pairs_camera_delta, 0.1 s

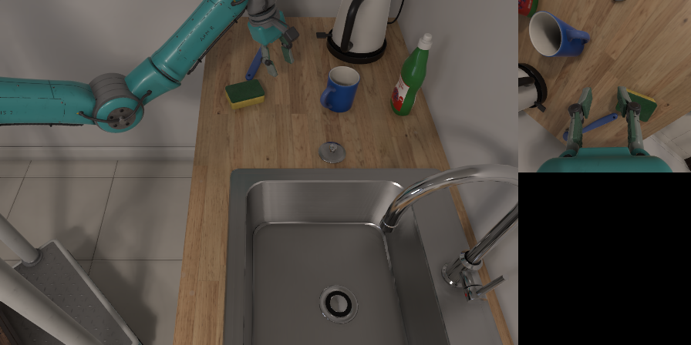R 52 -268 993, 30 57 76, -74 64 -19, 43. Camera 1683, 1 -59 -81

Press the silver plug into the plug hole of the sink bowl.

position x=+29 y=+39 z=-26 rotation rx=-3.5 ry=-4.3 rz=-4.9
